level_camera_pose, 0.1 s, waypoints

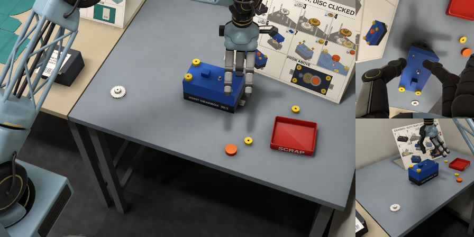R 121 1137 1040, 1 100 0, -13 0 -99, 36, tips 0 -31 176, 30 122 159, 0 29 178, -30 125 157. Base. Camera 1291, -5 80 59, 100 6 0
R530784510501600500487500401036t500500500i500500500m500500500r500500500 B500500500

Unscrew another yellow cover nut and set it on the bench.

R505785521500600500431500427038t500499500i500503498
